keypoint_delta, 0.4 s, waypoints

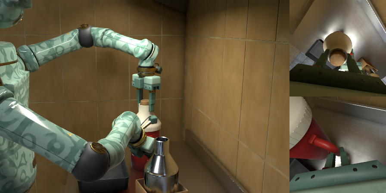R 34 457 1069, 43 74 52, 76 1 -65, 15. L 6 292 1162, -1 100 1, 66 1 -75, 53. Base. Camera 534, 0 21 98, 100 -1 0

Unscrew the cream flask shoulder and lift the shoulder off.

R500501501512502488489501508 L500498500502500517497501483 B500500500
